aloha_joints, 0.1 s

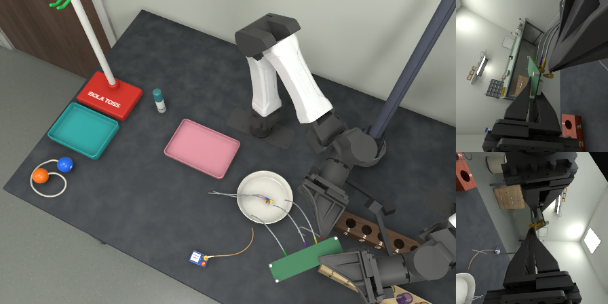R joints 63 -14 138 -16 158 98, 352 -40 224, 99 -10 -12, 13 13 98, 3. L joints 30 0 128 -27 64 102, 401 -24 230, 55 -81 -18, -34 -2 -94, 4. Camera 625 -123 1048, -39 -20 -90, -44 90 -1
[0.517, 0.007, 2.239, -0.474, 1.121, 1.776, 0.05, 1.097, -0.242, 2.413, -0.288, 2.753, 1.718, 0.04]

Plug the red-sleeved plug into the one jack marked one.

[0.517, 0.007, 2.239, -0.476, 1.122, 1.776, 0.00, 1.096, -0.242, 2.413, -0.293, 2.753, 1.708, 0.00]
